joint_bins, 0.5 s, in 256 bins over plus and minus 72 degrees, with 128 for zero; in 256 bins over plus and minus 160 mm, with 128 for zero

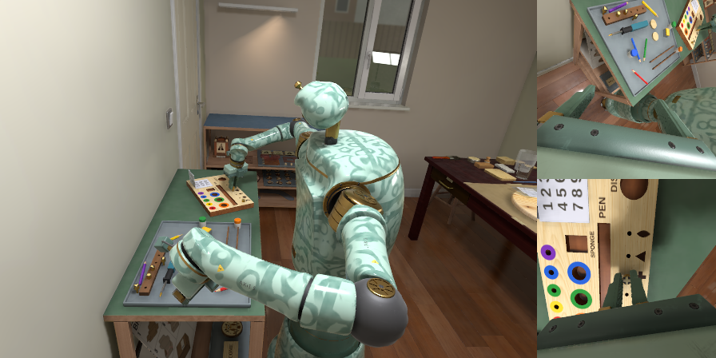R joints 107 98 -116 114 -134 83 -132, 359 -532 53, 13 -16 -98, -77 -63 0, 14. L joints 117 80 -104 111 151 -86 9, 425 297 220, 2 -60 -80, -68 -59 43, 105. Torso joints 297. Base. Camera 367 873 735, -11 -90 -41, -99 10 6

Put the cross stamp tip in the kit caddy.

126 127 126 127 128 123 131 28 128 128 128 128 128 128 128 244 128 128 128 128
